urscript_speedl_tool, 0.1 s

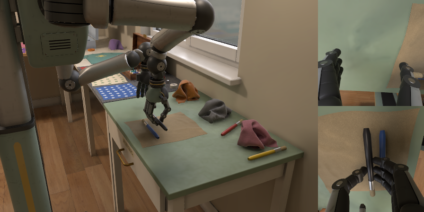R -11 519 1085, 0 100 1, -92 1 -39, 11, tips 0 -17 145, 23 12 146, 0 12 147, -23 12 146. L -58 509 1284, 0 100 0, 41 0 -91, 126, tips 0 76 145, 23 -74 147, 0 -74 147, -23 -74 147. Base. Camera 1327, 0 39 92, 100 1 0

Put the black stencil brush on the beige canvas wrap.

speedl(in_tool([-0.004, -0.001, 0.058, 0.00, 0.00, 0.00]), a=5) # right
rq_move(255) # right
set_thumb([0.000, 0.000, 0.000]) # right
set_index([0.000, 0.000, 0.000]) # right
set_middle([0.000, 0.000, 0.000]) # right
set_ring([0.000, 0.000, 0.000]) # right
speedl(in_tool([0.000, 0.000, 0.000, 0.00, 0.00, 0.00]), a=5) # left
rq_move(0) # left
set_thumb([0.000, 0.000, 0.000]) # left
set_index([0.000, 0.000, 0.000]) # left
set_middle([0.000, 0.000, 0.000]) # left
set_ring([0.000, 0.000, 0.000]) # left
set_base([0.000, 0.000, 0.00])
